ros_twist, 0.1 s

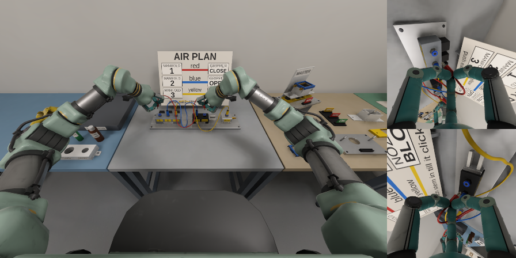R 659 -58 122, 51 37 -78, -82 48 -31, 7, tips 0 -13 132, 8 4 131, -11 7 132. L 660 185 130, 54 -31 -78, 77 56 31, 8, tips 0 13 132, 8 -5 130, -11 -7 133. Base. Head 0 46. Camera 107 1 516, 69 0 -72, 0 -100 0

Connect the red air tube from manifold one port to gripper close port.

right_twist: {linear: {x: 0.006, y: 0.002, z: 0.000}, angular: {x: 0.00, y: 0.00, z: 0.00}}
right_gripper: {position: 0.003}
right_thumb: {thumb_x: 0.000, thumb_y: 0.000, thumb_z: 0.000}
right_index: {index_x: 0.000, index_y: 0.000, index_z: 0.000}
right_middle: {middle_x: 0.000, middle_y: 0.000, middle_z: 0.000}
left_twist: {linear: {x: -0.007, y: -0.004, z: -0.027}, angular: {x: 0.00, y: 0.00, z: 0.00}}
left_gripper: {position: 0.004}
left_thumb: {thumb_x: 0.000, thumb_y: 0.000, thumb_z: 0.000}
left_index: {index_x: 0.000, index_y: 0.000, index_z: 0.000}
left_middle: {middle_x: 0.000, middle_y: 0.000, middle_z: 0.000}
cmd_vel: {linear: {x: 0.000, y: 0.000}, angular: {z: 0.00}}
head: {pan: 0.00, tilt: 0.00}
